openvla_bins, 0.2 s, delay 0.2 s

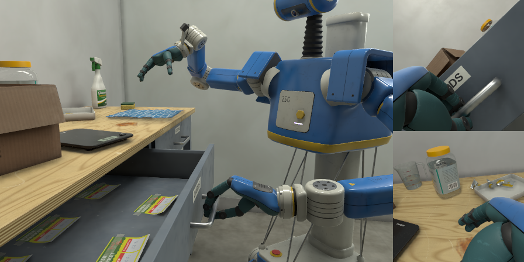R -144 -199 1073, -19 79 -58, -92 5 38, 96, tips 15 -12 123, 21 106 124, 4 106 125. L 34 174 648, -75 62 25, 64 77 3, 0, tips 17 -42 123, 22 -58 125, 9 -54 126. Base. Camera 327, -1 -98 -18

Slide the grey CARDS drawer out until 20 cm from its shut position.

128 128 128 128 128 128 255 128 128 128 128 128 128 128 128 128 130 127 128 128 128 128 154 128 130 128 127 127 128 127 123 128 128 128 128
